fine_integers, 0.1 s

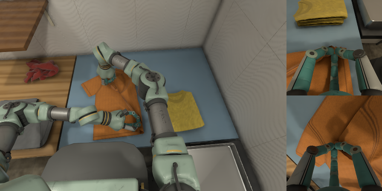R 621 46 28, 8 14 -99, -76 -64 -15, 2, tips 0 -9 146, 9 5 146, -8 4 146. L 353 -127 42, 5 -82 -57, -85 -33 40, 2, tips 0 10 143, 8 -4 142, -7 -4 142. Base. Camera 93 -147 729, 52 -1 -86, -3 -100 0
62053,4561,2816,-27018,12524,-215,246,0,-867,14604,872,486,14585,-793,431,14589,35288,-12710,4166,19784,-10744,6210,205,0,993,14276,771,-431,14229,-745,-368,14195,0,0,0

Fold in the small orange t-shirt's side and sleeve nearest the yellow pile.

62052,4555,2832,-27034,12529,-232,2360,0,1733,12704,-2428,-1414,11585,2407,-1369,11589,35288,-12700,4171,19776,-10739,6212,1963,0,-1065,12953,-1911,1074,12008,1843,1041,11979,-4,-6,-3
